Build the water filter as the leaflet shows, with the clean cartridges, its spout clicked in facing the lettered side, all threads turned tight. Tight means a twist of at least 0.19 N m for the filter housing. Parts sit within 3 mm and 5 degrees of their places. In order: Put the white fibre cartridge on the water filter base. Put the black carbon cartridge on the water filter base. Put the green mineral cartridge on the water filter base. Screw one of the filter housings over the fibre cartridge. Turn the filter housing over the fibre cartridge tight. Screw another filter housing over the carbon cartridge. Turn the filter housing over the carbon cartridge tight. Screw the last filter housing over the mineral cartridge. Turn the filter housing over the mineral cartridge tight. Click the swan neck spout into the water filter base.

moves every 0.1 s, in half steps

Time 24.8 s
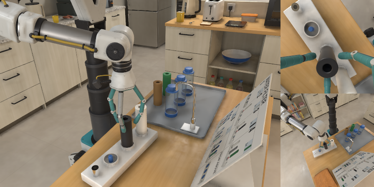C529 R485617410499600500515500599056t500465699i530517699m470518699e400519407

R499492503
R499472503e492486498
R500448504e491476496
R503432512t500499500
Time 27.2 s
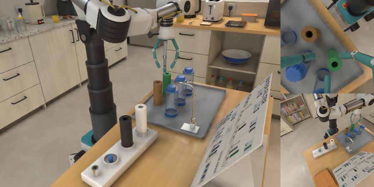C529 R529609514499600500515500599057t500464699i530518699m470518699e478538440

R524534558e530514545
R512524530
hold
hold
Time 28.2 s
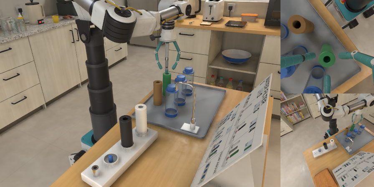C529 R531613520500600500515500599057t500464699i530518699m470518699e482540446

hold
hold
R499520503
R499542503
R499558503
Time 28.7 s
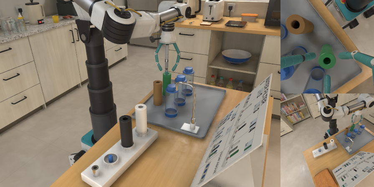C529 R531616520500600500515500599057t500464699i530518699m470518699e481542446

R501556502
R499538503
hold
hold
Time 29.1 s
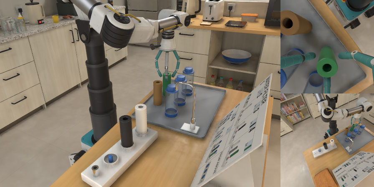C529 R531624519500600500515500599057t500464699i530518699m470518699e480545447

hold
hold
Rt500504500i496497500m504497500
Rt500510500i491495500m509494500
Rt500511500i490494500m510494500
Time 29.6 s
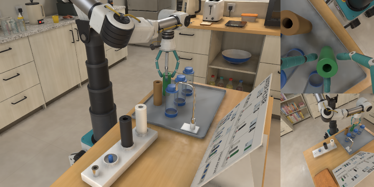C529 R531624519500600500515500599043t500472699i524514699m476514699e480545447

Rt500511500i490494500m510494500
Rt500501501i495497500m499501500
Rt500502499i495497498m505497498
R499500503t500506498i490494496m511494496
Rt500506498i493496497m510494497
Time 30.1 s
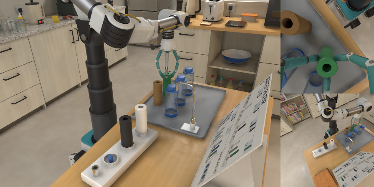C529 R531624519500600500515500599037t500474699i521512699m478513699e480545447

Rm509495498
Rt500505499
Ri492495498m509495498
Rt500506498i490495497m511494497
Rt500507498i489494497m512494497
hold
R497488502t500508498m512493496
R493472500
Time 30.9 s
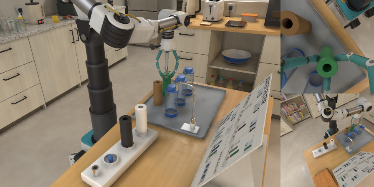C529 R531623519500600500515500599037t500475699i521512699m478513699e479545447

R474460495
R446458484i488494497m512493497
R412460471
R387464456
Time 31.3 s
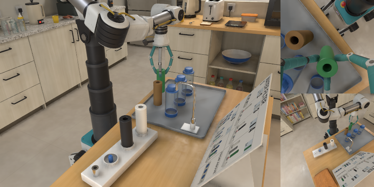C529 R521616516501600500515500599037t500475699i521512699m478513699e476543441

R371468442
R367472431
R371474422e390472412
R375476414e377464413
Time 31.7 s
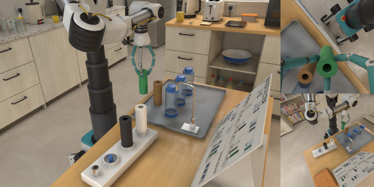C529 R498612503501600500515499599037t500475699i521512699m478513699e458541426

R385478406e365454416
R392478399e348446424
R400478390e335434432
R408480383e321426445
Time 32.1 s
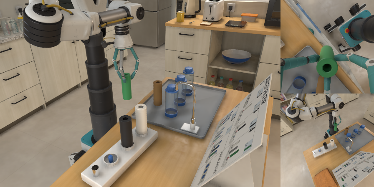C529 R479609484501600500515499599037t500475699i521512699m478513699e433532412

R418480377e315420461
R428480370e317414480
R441482365
R453484360
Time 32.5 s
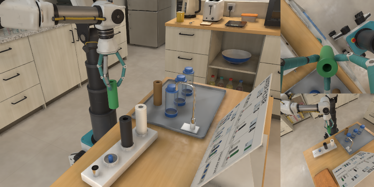C529 R466606460500600501515499599037t500475699i521512699m478513699e401517406

R464484356
R476484353498500501500
R489486350
R497488349
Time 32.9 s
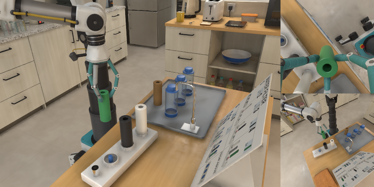C529 R462604433500600501515499599037t500475699i521512699m478513699e382508410

R509490349
R519492350
R528498357
R536502366
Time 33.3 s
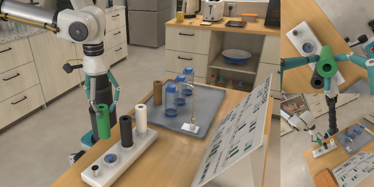C529 R466603406500600501515499599037t500475699i521512699m478513699e380506410

R536508389
R530514419e538512489
R520514453e524504493
R509508480
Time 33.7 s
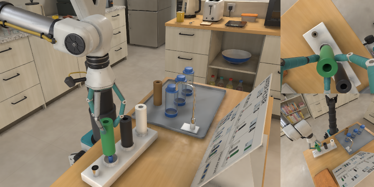C529 R471606392500600501515499599037t500475699i521512699m478513699e387508408

hold
R499498503
hold
R499496503t500507498i488494496m512492496
R500504504
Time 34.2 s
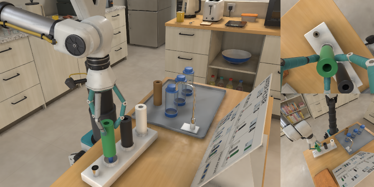C529 R471607392500600500515500599037t500475699i521512699m478512699e388508408

R500516504
R501528506
R500534504
R499534503
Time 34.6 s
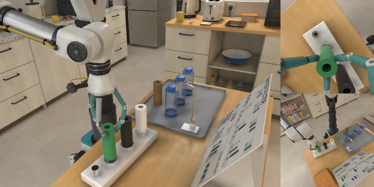C529 R471611392500600500515500599037t500474698i521512699m478512699e389510408

R499532503
R498524504
R499512503
R499502503
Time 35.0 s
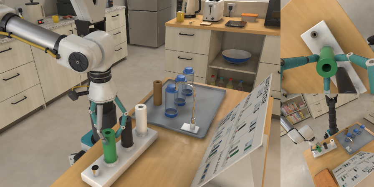C529 R471616392500600500515500599037t500474698i521512699m478512699e390511408

R499500503
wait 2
Rt500504500i494497499m506497499
Rt500499500i500500501m500500501
Ri501501500m499500500
Rt500498500i501501500m499501500
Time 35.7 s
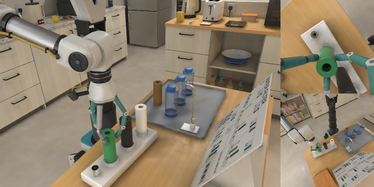C529 R471616392500600500515500599040t500473699i523513699m477512700e390511408

R499500503t500498500i501501499m498501499
Rt500497500i502501500m497502500
Rt500497500i503502500m497502500
Ri504502500m497502500
Ri503502500m497502500
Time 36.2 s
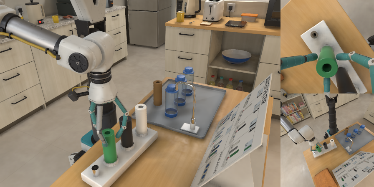C529 R471617392500600500515500599048t500469699i526515699m473515699e390511408

Rt500499500
R499484503i501501500
R499462503t500499501
R502442511500492500500t500499501
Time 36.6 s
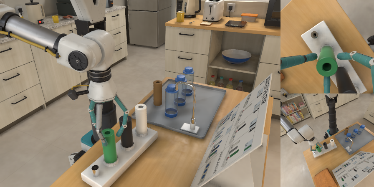C529 R471614392500600500515500599051t500468699i528516699m472516699e389511408

R503436524500478500500
R512442551500456500500
R523450584500432500500
R535458612500412500500
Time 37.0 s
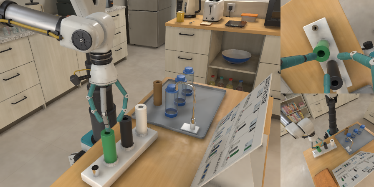C529 R473604399500600500491500600052t500467700i528516699m472516699e388508408

R546466629500404500500
R556470634501400502500e553508487
R565474634501400502500e575510485
R573478631501400502500
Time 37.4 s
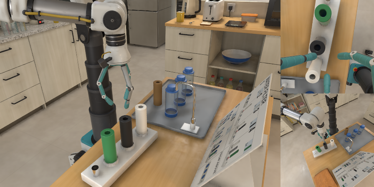C529 R483599422500600500436500577052t500467700i528516699m472516699e397510406

R578482628500400500500
R585484624500400500500
R591486618500400500500
R597488614500400500500
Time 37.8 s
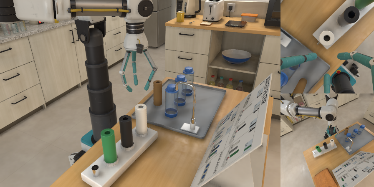C529 R497597443500600499403500526052t500467700i528516699m472516699e419514405

R603492608502400499500e640512523
R607498603502400499500e638508531
R610506597500400500500
R608516584500400500500
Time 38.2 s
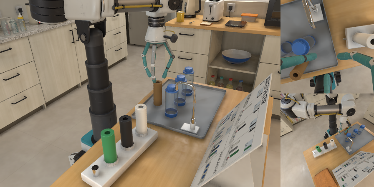C529 R516596461499600500406499465052t500467700i528516699m471516699e445516410

R595530568499400498500
R574540549501412497500
R546546530501430497500
R523538514501454497500
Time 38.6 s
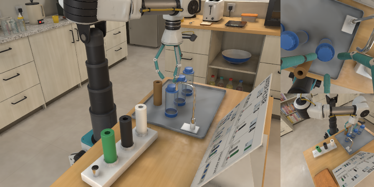C529 R531603471499600500438499421052t500467700i528516699m471516699e461519418

R508522505
hold
hold
R499498503500500500500
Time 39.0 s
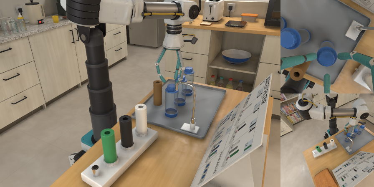C529 R532606472500600500447500415052t500467700i528516699m471516699e462520419

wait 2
R500514504
R500530507
R500540507
R500538504
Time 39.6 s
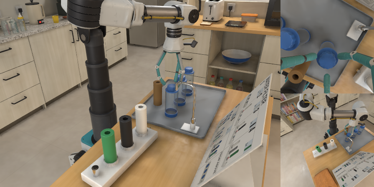C529 R532610472500600500447500416052t500467700i528516699m471516699e462522420

R499524503
hold
hold
hold
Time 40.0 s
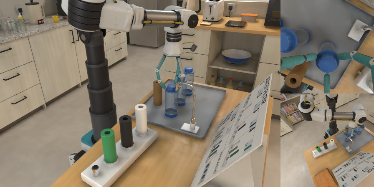C529 R532614472500600500447500415052t500467700i528516699m471516699e462524420

Rt500503500i498499500m502499500
Rt500509500i493496500m507497500
Rt500512500i490494500m510495500
Rt500512500i490494500m510495500
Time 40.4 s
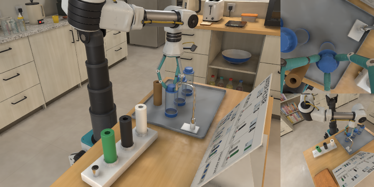C529 R532614472500600500447500416037t500476700i522513700m478513700e462524420

Rt500500499i501500500m510494500
Rt500504498i495497498m504497498
Rt500509497i489494496m508495496
hold
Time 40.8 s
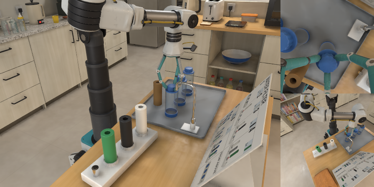C529 R532614472500600500446500416035t500477699i522513699m479512699e462524420

hold
R499498503i490493497m509494497
hold
hold
R497474499500486500500
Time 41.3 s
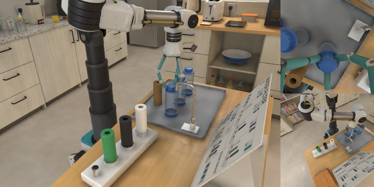C529 R532614472500600500447500415035t500477699i522513699m479512699e462524420

R492450495500468500500
R479420477500448500500
R463406459500432500500
R448396438500424500500t500509498i488493497m510493497
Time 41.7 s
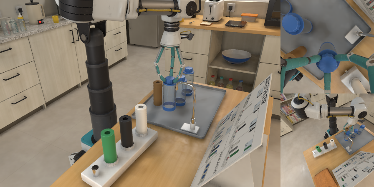C529 R528600467500600500477500403035t500477699i522513699m479512699e458517416

R439396427500420500500t500510497i487492496m511493496
R435398420500420500500t500511497i486491496m513492496
R431402418499418503500
R430404416499418503500
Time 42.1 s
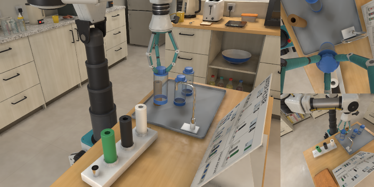C529 R516583452501600500526500403034t500478699i521513699m480512699e442506408

R429406414499418503500
R429414414498418501500
R430426416498418501500
R437452424498420501500e406474492
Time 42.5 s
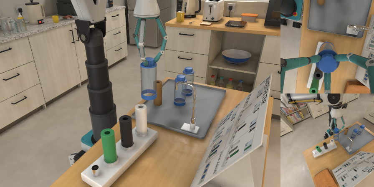C529 R504569436501600500569499428034t500478699i521513699m480512699e423499404

R446480439499422503500
R464510461499432503500
R480526479501446502500
R493526492498468501500
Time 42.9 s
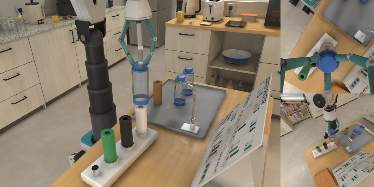C529 R498571429500600501592500460034t500478699i521513699m480512699e413498403

R497512499498486501500
hold
hold
R500498504500500500500
R499502503
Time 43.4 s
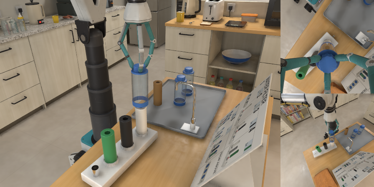C529 R498572429500600500593500463034t500478699i521513699m480512699e413499403

R500524504500496500500
R500550504500494500500
R500576504500490500500
R501592502500488500500
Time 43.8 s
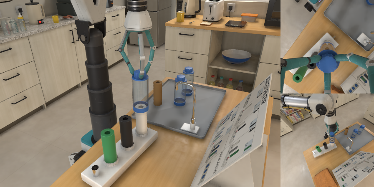C529 R498579429500600500594501466034t500478699i521513699m480512699e413502403

R499600503499488498500
R499600503499486498500i485491495
R499582505499486498500
R499560503500486500500
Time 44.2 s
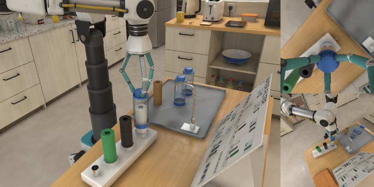C529 R498597429500600500597500474034t500478699i521513699m480512699e414508404

R499540503500488500500
R499528503500490500500e498506501
R498516504e496502500
Re496500500
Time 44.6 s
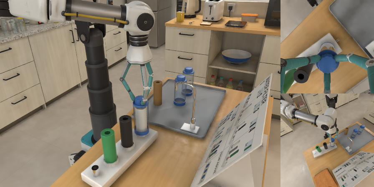C529 R498603428499600500598501480034t500477699i520512699m479512699e415510404

hold
hold
R502500503499548498500
R502500503499596498500
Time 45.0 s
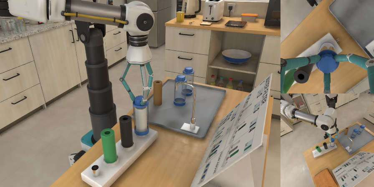C529 R498603428500600500597500474034t500477699i520512699m479512699e415510404

R500500504500632500500e493502500
R500500504502642499500
R502500503500644500500
R501500502500644500500
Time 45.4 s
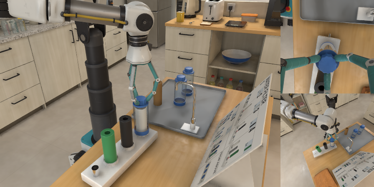C529 R498603428500600500547500412034t500477699i520512699m479512699e415511404

R499500503500644500500
R499500503500644500500
R499500503500644500500
R499500503500644500500e494506501
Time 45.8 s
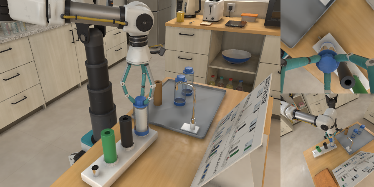C529 R498604429500600500463500407034t500477699i521512699m480512699e414513405

R499500503500644500500
R499500503498644501500
R499500503498644501500m512491496
R499500503500644500500e494506501
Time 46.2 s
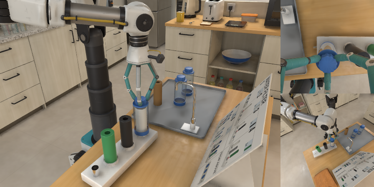C529 R498604428500600500405500468034t500477699i521512699m480512699e414514405

R499500503500644500500
R499498503500644500500
R499498503500644500500
R499498503500644500500e494506501
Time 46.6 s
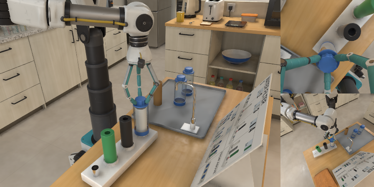C529 R498604428500600500415500552034t500477699i521512699m480512699e414515405

R499498503500644500500
R499498503500642500500
R500498504500642500500
R499498505500642500500i485493495m511490496e497508502
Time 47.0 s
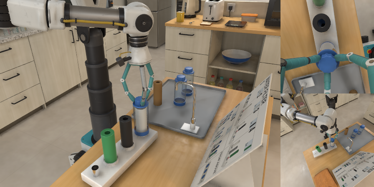C529 R498604428500600500485500599034t500477699i521512699m480512699e413517405

R500498504500642500500
R500498504500642500500
R500498504500642500500
R500498504500636500500e496502500
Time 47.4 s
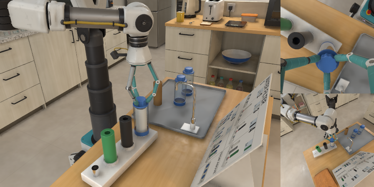C529 R498604428500600500566500575034t500477699i521512699m479511699e413518406

R500498504500596500500
Ri486493496m512492496
hold
hold
